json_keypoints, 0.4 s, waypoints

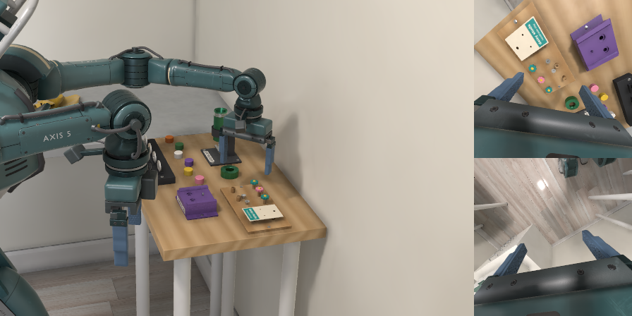R 394 -336 309, 0 0 -100, 0 100 0, 110. L 562 344 108, 0 -1 -100, -92 40 0, 110. Base. Camera 588 -1384 976, -2 90 -44, 100 5 4
{"right": {"points": [394.1, -336.3, 428.9, 394.1, -401.3, 308.9, 394.2, -271.3, 308.9]}, "left": {"points": [562.4, 345.1, 227.6, 502.7, 370.0, 107.4, 621.7, 317.6, 107.8]}, "base": [0.0, 0.0, 0.000]}

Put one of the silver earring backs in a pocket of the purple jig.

{"left": {"points": [561.4, 347.2, 194.1, 524.0, 361.4, 73.9, 598.1, 328.3, 74.4]}, "base": [-0.4, -0.1, 0.000]}
